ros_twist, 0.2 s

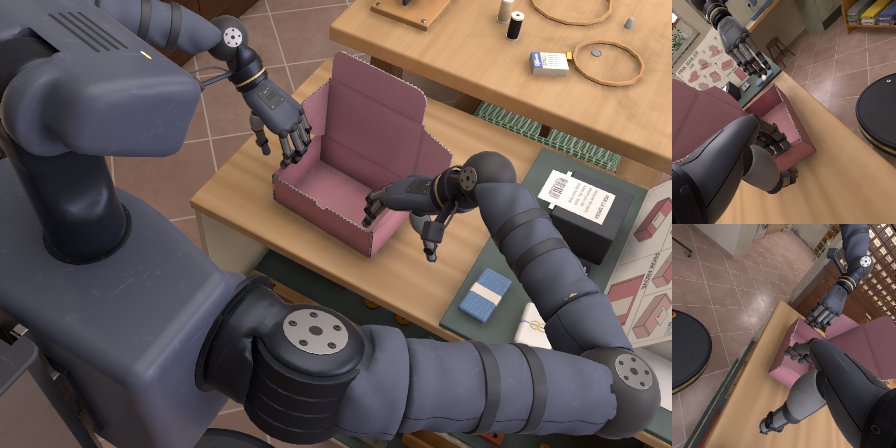R 450 -155 924, 0 1 -100, 9 100 1, 96, tips 15 -12 123, 21 105 124, 4 106 126, -13 106 122, -28 104 102. L 523 128 885, 0 -2 -100, 10 99 -2, 30, tips 15 -23 124, 21 -68 125, 4 -70 125, -12 -71 122, -27 -73 109. Base. Camera -187 -395 1800, 54 30 -78, 51 -86 3

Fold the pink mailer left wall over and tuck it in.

right_twist: {linear: {x: 0.000, y: 0.000, z: 0.000}, angular: {x: 0.00, y: 0.00, z: 0.00}}
right_gripper: {position: 0.096}
right_thumb: {thumb_x: 0.000, thumb_y: 0.000, thumb_z: 0.000}
right_index: {index_x: 0.000, index_y: 0.000, index_z: 0.000}
right_middle: {middle_x: 0.000, middle_y: 0.000, middle_z: 0.000}
right_ring: {ring_x: 0.000, ring_y: 0.000, ring_z: 0.000}
right_little: {little_x: 0.000, little_y: 0.000, little_z: 0.000}
left_twist: {linear: {x: 0.002, y: -0.002, z: -0.003}, angular: {x: 0.00, y: 0.00, z: 0.00}}
left_gripper: {position: 0.036}
left_thumb: {thumb_x: 0.000, thumb_y: 0.000, thumb_z: 0.000}
left_index: {index_x: 0.003, index_y: -0.015, index_z: -0.003}
left_middle: {middle_x: 0.000, middle_y: -0.005, middle_z: -0.001}
left_ring: {ring_x: 0.000, ring_y: 0.000, ring_z: 0.000}
left_little: {little_x: 0.000, little_y: 0.000, little_z: 0.000}
cmd_vel: {linear: {x: -0.001, y: 0.000}, angular: {z: 0.00}}
